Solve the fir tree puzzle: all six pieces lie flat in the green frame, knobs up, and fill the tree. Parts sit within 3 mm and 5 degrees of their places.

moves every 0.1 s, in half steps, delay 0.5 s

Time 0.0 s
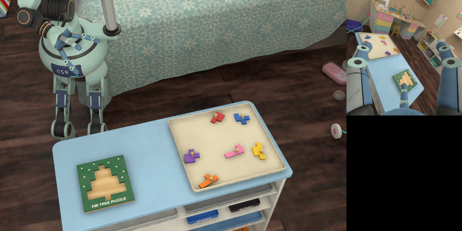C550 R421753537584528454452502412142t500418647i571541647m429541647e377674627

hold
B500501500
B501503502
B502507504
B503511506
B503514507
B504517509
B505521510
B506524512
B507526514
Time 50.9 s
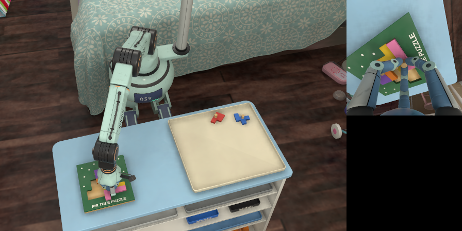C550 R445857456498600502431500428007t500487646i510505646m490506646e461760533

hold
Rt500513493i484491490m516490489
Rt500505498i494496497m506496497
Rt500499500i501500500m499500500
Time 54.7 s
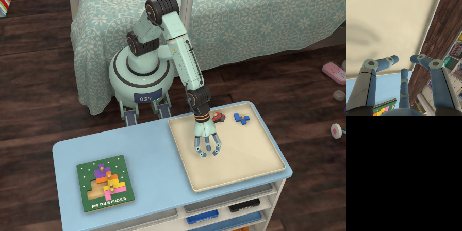C550 R547841496523590464505462408031t500477646i521512646m480512647e495724569

R572516611520466525500
R564520611523468528500
R556522607523470528500
R541528593519474526500
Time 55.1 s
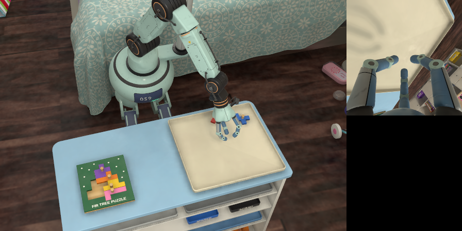C550 R567843520525593474531467411031t500477646i521512646m480512647e502724575

R531532573515478521500
R518532545509488511500
R508528519504494502500
R499516506
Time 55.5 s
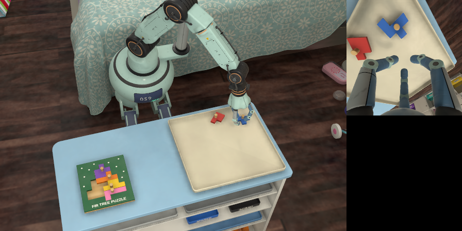C550 R581847545510599493556488418031t500477646i521512646m480512647e514728577

hold
hold
hold
R502516496501502502500t500504500i496498500m504498500
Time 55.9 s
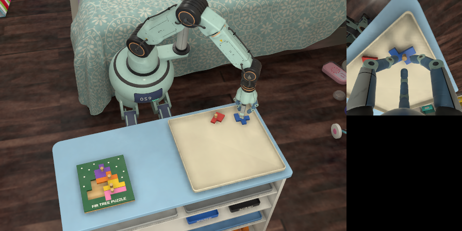C550 R585854556500600500566499425031t500477646i521512646m480512647e522734578

R502528493
R502526496i496498500m504497500
R500514500t500504501i496497500m504497500
Ri496497500m504497500
Rt500504500i496497500m505498500
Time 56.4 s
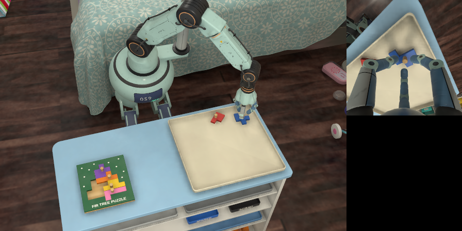C550 R585854556501600500566500425030t500477646i520512646m480512647e523735578

R500500500t500506500i496498500m505498500
Ri496498500m505498500
Rt500505500i496498500m505497500
Rt500504498i495497498m505497497
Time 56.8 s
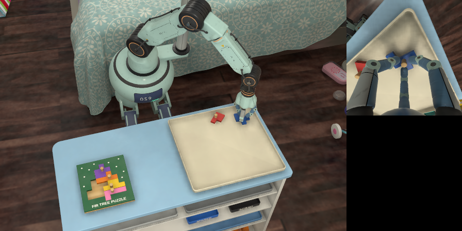C550 R585859555500600501565500424019t500482647i516509647m485508647e525737577

Rt500510494i488493492m513492491
Rt500516490i480489486m520488485
Rt500517490i479488485m521487485
hold
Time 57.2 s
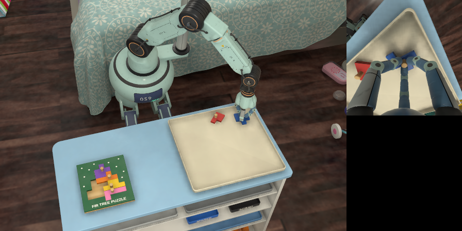C550 R585859555500600501565500424011t500487647i512507647m489507648e525737577

hold
R500494500
R500486500
R500472500
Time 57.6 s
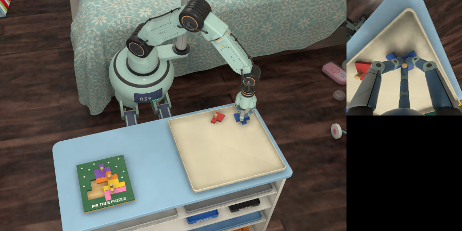C550 R585859555500600501565500424007t500488646i511506646m490506646e525737577

R497462497
R490456475495500494500
R476456448489500486500
R462460421482498478500
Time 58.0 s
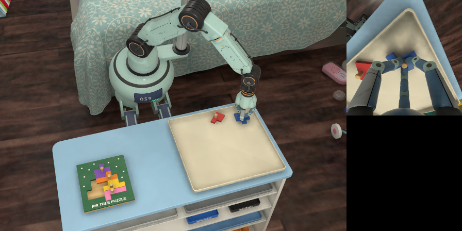C550 R585858555500600500565500424007t500488646i510506646m490506646e524736577

R449470405477498475500
R439478395476498476500
R432482393474498480500
R423484392474500487500
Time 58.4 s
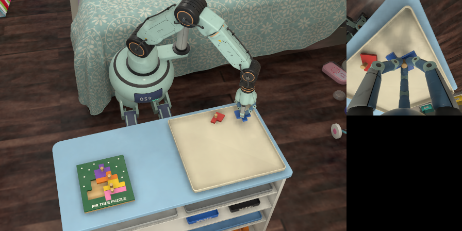C550 R583849549505600496565494424007t500488646i510506646m490506646e517730578

R417486395478500495500
R410490398481500502500
R405492402485502507500
R399492404489502509500
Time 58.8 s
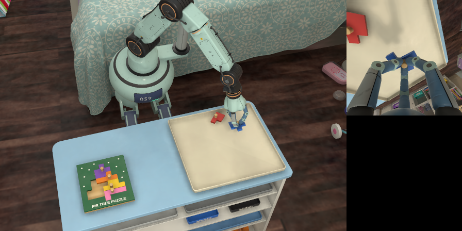C550 R571843527523595480563469429007t500488646i510506646m490506646e504724576

R393494409490502510500
R389496417492502512500
R386496422493500513500
R381496429494500512500
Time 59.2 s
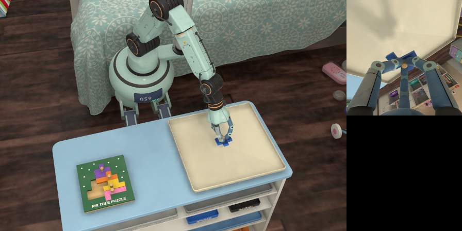C550 R552841504524591467563459433007t500488646i510506646m490506646e495723572

R375500434494502512500
R371500439496502514500
R372502447497502515500
R371502455501502514500
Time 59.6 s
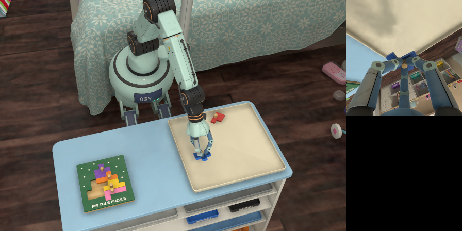C550 R528839485517591461566460436007t500488646i510506646m490506646e489724567

R366504462509502514500
R366506467514502514500
R365508473520500512500
R366508480526500510500
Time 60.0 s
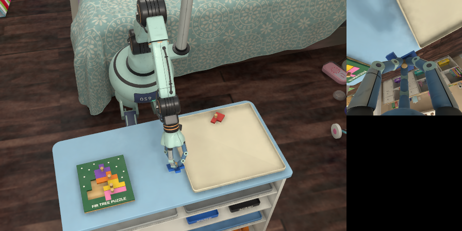C550 R500839471509591459569464437007t500488646i510506646m490506646e482725563

R368512486531500506500
R374516491531500503500
R379518497531500500500
R396522502527500499500
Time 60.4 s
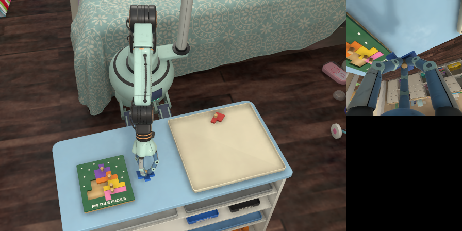C550 R471840464501595468571477434007t500488646i510506646m490506646e474730556

R420526503520498499500
R453528502510498500500i481488487
R478524502503500500500
R494514502
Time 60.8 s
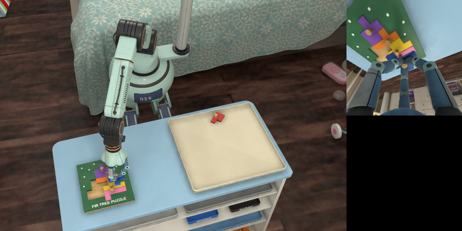C550 R443844463499600491572494431007t500488646i510506646m490506646e462742545

hold
hold
hold
R502502499
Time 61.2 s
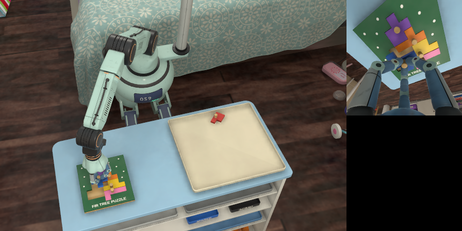C550 R431849463500600500573500431007t500488646i511506646m490506646e455750539

R502506496502500499500
R502510496503500497500
R500512497
R502510499
R502510499
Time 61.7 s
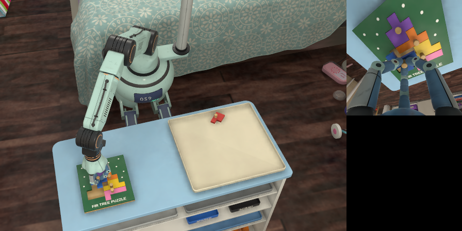C550 R431850463500600500572500431007t500488646i511506646m490506646e455750539

R500512500
R500512500
R500510500
R500510500
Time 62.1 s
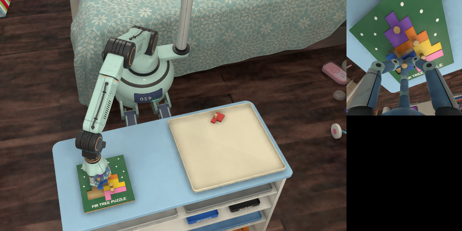C550 R431852463501600502573500431007t500488646i511506646m490506646e454753538

R500512500
R500512500
R500510500
R501510502500502500500
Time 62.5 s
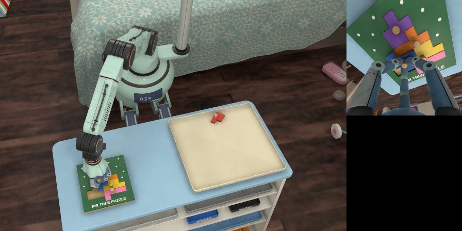C550 R432854463501600501572500431007t500488646i511506646m490506646e454754537

R501512502
R501512502
R500506500
hold
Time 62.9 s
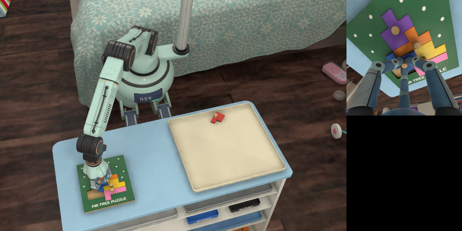C550 R431856463501600501572500431007t500488646i511506646m490506646e454755537

hold
Rt500511494i487493492m513491491
Rt500503499i497498499m503498499
Rt500498500i501501500m499501500
